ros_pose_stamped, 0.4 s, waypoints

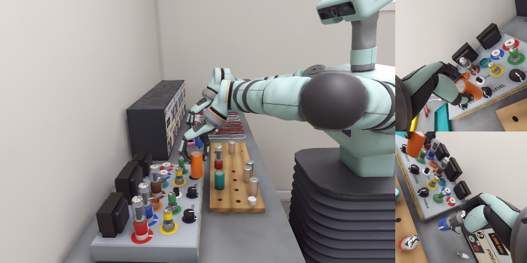R 550 -88 183, 1 1 -100, 91 42 1, 23, tips 13 20 104, 18 56 106, 3 56 105. L 551 157 182, 1 -1 -100, -98 -18 0, 29, tips 13 -15 104, 18 -57 106, 3 -56 105. Base. Camera 507 785 494, 5 -94 -35, -100 -4 -3
right_pose: {position: {x: 0.5496, y: -0.0876, z: 0.1826}, orientation: {x: 0.538, y: 0.843, z: 0.004, w: 0.001}}
right_gripper: {position: 0.0235}
right_thumb: {thumb_x: 0.0126, thumb_y: 0.0203, thumb_z: 0.1044}
right_index: {index_x: 0.0176, index_y: 0.0565, index_z: 0.1056}
right_middle: {middle_x: 0.0034, middle_y: 0.0563, middle_z: 0.1048}
left_pose: {position: {x: 0.5506, y: 0.1569, z: 0.1820}, orientation: {x: 0.767, y: -0.642, z: 0.005, w: 0.001}}
left_gripper: {position: 0.0291}
left_thumb: {thumb_x: 0.0129, thumb_y: -0.0151, thumb_z: 0.1045}
left_index: {index_x: 0.0182, index_y: -0.0572, index_z: 0.1058}
left_middle: {middle_x: 0.0032, middle_y: -0.0563, middle_z: 0.1052}
base: {forward: 0.0000, left: 0.0000, turn_left: 0.000}

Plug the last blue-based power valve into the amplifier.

right_pose: {position: {x: 0.5503, y: -0.0871, z: 0.1821}, orientation: {x: 0.538, y: 0.843, z: 0.004, w: 0.001}}
right_gripper: {position: 0.0089}
right_thumb: {thumb_x: 0.0129, thumb_y: 0.0284, thumb_z: 0.1029}
right_index: {index_x: 0.0172, index_y: 0.0504, index_z: 0.1038}
right_middle: {middle_x: 0.0034, middle_y: 0.0540, middle_z: 0.1041}
left_pose: {position: {x: 0.5510, y: 0.1570, z: 0.1820}, orientation: {x: 0.767, y: -0.642, z: 0.005, w: 0.001}}
left_gripper: {position: 0.0142}
left_thumb: {thumb_x: 0.0137, thumb_y: -0.0237, thumb_z: 0.1034}
left_index: {index_x: 0.0178, index_y: -0.0513, index_z: 0.1045}
left_middle: {middle_x: 0.0033, middle_y: -0.0534, middle_z: 0.1042}
base: {forward: 0.0098, left: 0.0513, turn_left: 0.003}
